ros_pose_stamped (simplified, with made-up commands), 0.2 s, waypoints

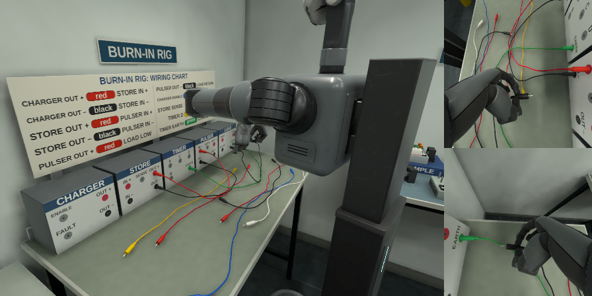R 577 -318 81, 30 38 -87, -17 -88 -44, 0, tips 17 35 107, 25 55 109, 6 45 63, -14 43 56. L 501 -104 115, 51 -23 -83, 63 -55 54, 0, tips 16 -42 107, 25 -62 108, 6 -45 64, -13 -42 57. Base. Camera -243 677 495, 69 -64 -33, -68 -73 0
right_pose: {position: {x: 0.5775, y: -0.3185, z: 0.0810}, orientation: {x: -0.960, y: 0.119, z: -0.130, w: 0.215}}
right_gripper: {position: 0.0000}
right_thumb: {thumb_x: 0.0169, thumb_y: 0.0345, thumb_z: 0.1074}
right_index: {index_x: 0.0247, index_y: 0.0554, index_z: 0.1086}
right_middle: {middle_x: 0.0056, middle_y: 0.0449, middle_z: 0.0632}
right_ring: {ring_x: -0.0136, ring_y: 0.0430, ring_z: 0.0560}
left_pose: {position: {x: 0.5008, y: -0.1042, z: 0.1148}, orientation: {x: 0.861, y: 0.416, z: 0.185, w: 0.225}}
left_gripper: {position: 0.0000}
left_thumb: {thumb_x: 0.0157, thumb_y: -0.0419, thumb_z: 0.1065}
left_index: {index_x: 0.0254, index_y: -0.0623, index_z: 0.1080}
left_middle: {middle_x: 0.0056, middle_y: -0.0448, middle_z: 0.0638}
left_ring: {ring_x: -0.0135, ring_y: -0.0422, ring_z: 0.0568}
base: {forward: 0.0000, left: 0.0000, turn_left: 0.000}

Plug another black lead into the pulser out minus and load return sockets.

right_pose: {position: {x: 0.5983, y: -0.3144, z: 0.0721}, orientation: {x: -0.960, y: 0.106, z: -0.125, w: 0.226}}
right_thumb: {thumb_x: 0.0209, thumb_y: 0.0503, thumb_z: 0.0984}
right_index: {index_x: 0.0237, index_y: 0.0404, index_z: 0.0975}
right_middle: {middle_x: 0.0056, middle_y: 0.0449, middle_z: 0.0631}
right_ring: {ring_x: -0.0135, ring_y: 0.0430, ring_z: 0.0559}
left_pose: {position: {x: 0.5287, y: -0.1287, z: 0.0936}, orientation: {x: 0.872, y: 0.382, z: 0.176, w: 0.252}}
left_gripper: {position: 0.0003}
left_thumb: {thumb_x: 0.0206, thumb_y: -0.0557, thumb_z: 0.0981}
left_index: {index_x: 0.0244, index_y: -0.0489, index_z: 0.1006}
left_middle: {middle_x: 0.0056, middle_y: -0.0443, middle_z: 0.0638}
left_ring: {ring_x: -0.0133, ring_y: -0.0419, ring_z: 0.0570}
